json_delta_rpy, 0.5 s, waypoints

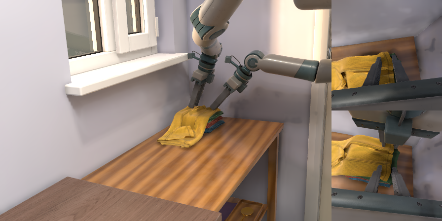R 604 -154 866, 63 18 -75, 30 -95 3, 30. L 701 -124 863, 35 8 -93, 30 -95 3, 31. Base. Camera -388 1034 1285, 71 -65 -27, -68 -73 -5

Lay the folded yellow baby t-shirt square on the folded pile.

{"right": {"position": {"x": -2.0, "y": 5.6, "z": 25.7}, "rotation": {"roll": -0.7, "pitch": 0.0, "yaw": 0.0}}, "left": {"position": {"x": -1.4, "y": 5.2, "z": 25.2}, "rotation": {"roll": -0.6, "pitch": 0.0, "yaw": 0.0}, "grip": 0.22}}
